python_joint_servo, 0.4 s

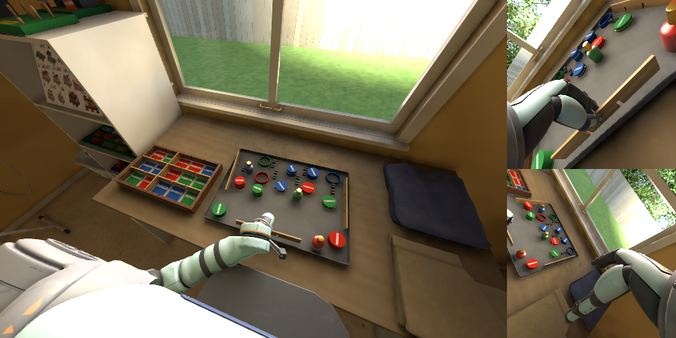R joints 116 133 -88 135 136 -81 29, 298 -365 441, -1 0 -100, 92 39 -1, 81, tips 13 -10 103, 18 89 104, 3 90 105. L joints 3 13 -46 120 13 -102 79, 327 64 50, 0 0 -100, -100 0 0, 0, tips 13 -32 104, 18 -45 105, 3 -45 105. Torso joints 301. Camera 102 24 665, 60 22 -77, 32 -95 -2
right.servo_j([2.024, 2.314, -1.531, 2.357, 2.371, -1.417, 0.499])
right.gripper.move(0.081)
right.move_thumb(0.013, -0.010, 0.103)
right.move_index(0.018, 0.089, 0.104)
right.move_middle(0.003, 0.090, 0.105)
left.servo_j([0.057, 0.235, -0.796, 2.087, 0.229, -1.775, 1.376])
left.gripper.move(0.000)
left.move_thumb(0.013, -0.032, 0.104)
left.move_index(0.018, -0.045, 0.105)
left.move_middle(0.003, -0.045, 0.105)
torso.move(0.301)

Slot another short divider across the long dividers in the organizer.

right.servo_j([2.024, 2.312, -1.529, 2.359, 2.371, -1.418, 0.503])
left.servo_j([0.132, 0.222, -0.724, 2.286, 0.476, -2.157, 1.512])
left.move_thumb(0.014, -0.044, 0.100)
left.move_index(0.017, -0.037, 0.102)
left.move_middle(0.004, -0.040, 0.103)
